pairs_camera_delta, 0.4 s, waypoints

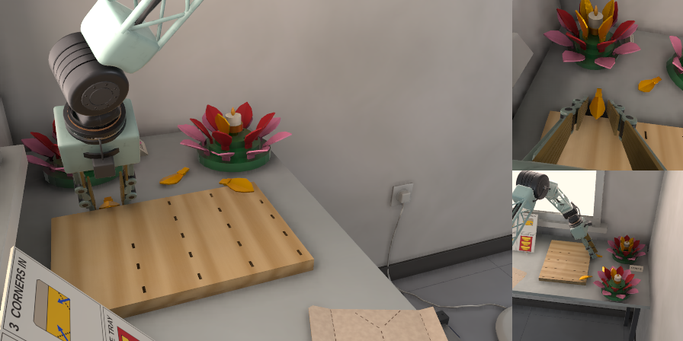R -288 56 923, -18 55 81, 94 -16 31, 49. Base. Camera 506, 0 -89 -46

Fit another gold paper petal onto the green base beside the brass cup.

position x=+0 y=+0 z=+0 rotation rx=+0.0 ry=-0.3 rz=+0.5 grip=-10 | base forward=+0 left=+0 turn_left=+0.0
